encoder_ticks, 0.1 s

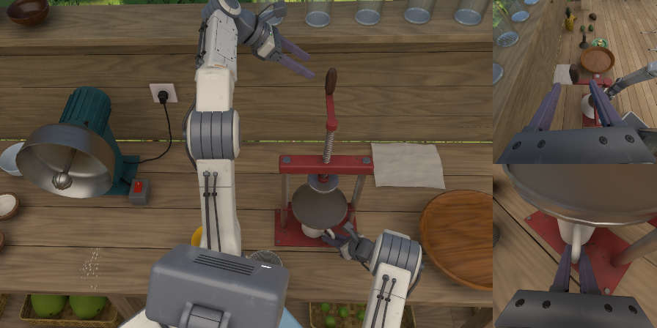R joints -30 76 83 103 42 27, 685 234 42, 2 76 -65, 100 -2 0, 12. L joints 50 19 67 50 89 96, 708 407 613, 63 -44 -64, -57 -82 0, 54. Torso joints 875. Camera 116 -162 1292, 35 50 -79, 78 -62 -5
1704,2916,2993,3214,2525,2354,12,2619,2263,2815,2616,3056,3143,54,875

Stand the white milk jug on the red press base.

1704,2922,2990,3220,2527,2347,0,2619,2263,2815,2616,3056,3143,54,875
